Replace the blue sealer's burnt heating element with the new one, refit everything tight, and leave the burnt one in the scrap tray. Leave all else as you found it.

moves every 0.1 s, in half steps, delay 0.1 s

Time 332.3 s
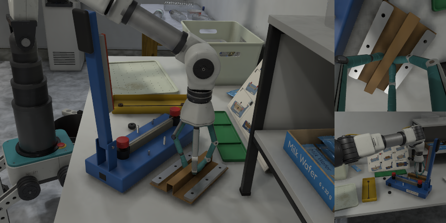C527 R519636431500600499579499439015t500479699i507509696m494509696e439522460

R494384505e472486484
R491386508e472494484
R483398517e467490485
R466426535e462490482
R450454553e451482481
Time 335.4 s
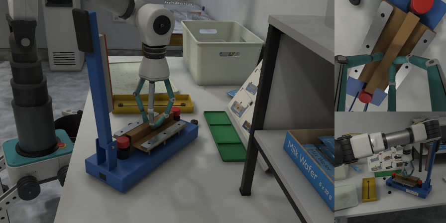C527 R492622462500600500579500438015t500479699i507509696m494509696e408509450

hold
hold
Rm507489496
hold
R497496503
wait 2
R497500500
R497506500
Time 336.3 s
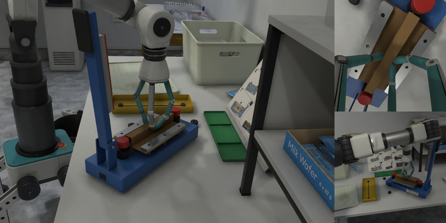C527 R492623462500600500579500438015t500479699i507509696m495509696e409509450

R497510500
R497512503
R497512503e511512501
R497512503e511510501
R498512501e511510501
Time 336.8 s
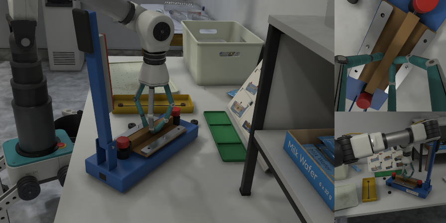C527 R491625462499600500579500438015t500479699i507509696m495509696e410509450

R498510501e511508501
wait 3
R497498503t500512497i494493498m505491498
Rt500504499i498498499m502497499
Rt500499500i501500500m499500500
Rt500499500i501500500m499500500
